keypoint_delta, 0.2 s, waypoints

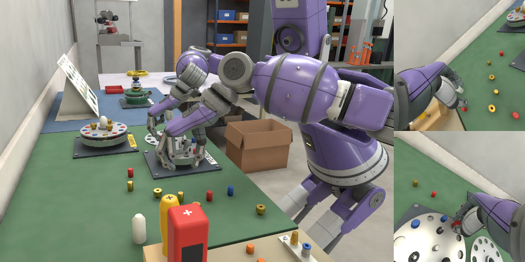R -111 350 911, 0 100 0, -99 0 -13, 8, tips 15 32 125, 24 56 125, 6 55 125, -10 43 56. L -23 282 575, 0 100 0, 99 0 10, 33, tips 15 -23 125, 24 -71 126, 6 -71 126, -10 -40 66. Base. Camera 436, 1 34 94, 100 -2 0

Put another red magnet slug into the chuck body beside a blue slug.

R498505501492500498508500500t501508498i499495498m500497499r500500500 L500500500t500501500i500499500m500500500r500500500 B500500500
